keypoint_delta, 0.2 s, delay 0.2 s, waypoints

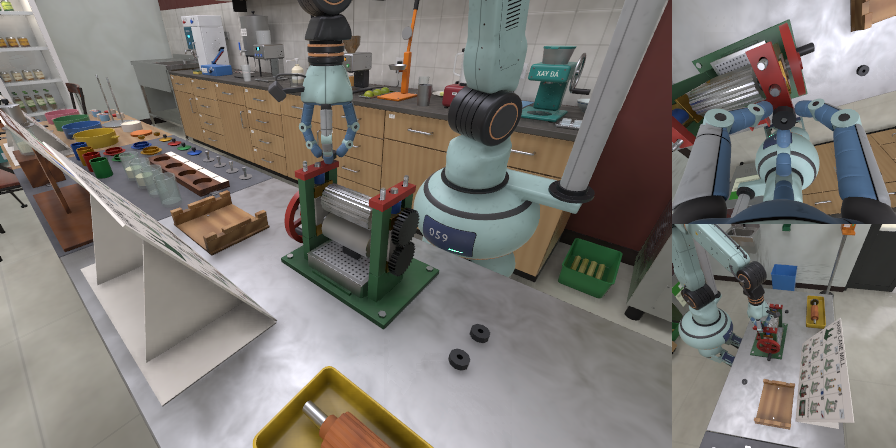R -16 196 581, 0 100 1, 3 -1 100, 31, tips 0 -23 146, 20 11 146, -21 11 146. Base. Camera 424, -1 52 85, 100 1 0

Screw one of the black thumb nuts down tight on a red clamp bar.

R500500501547500517455501481t500499500i500500500m500500500 B500501500
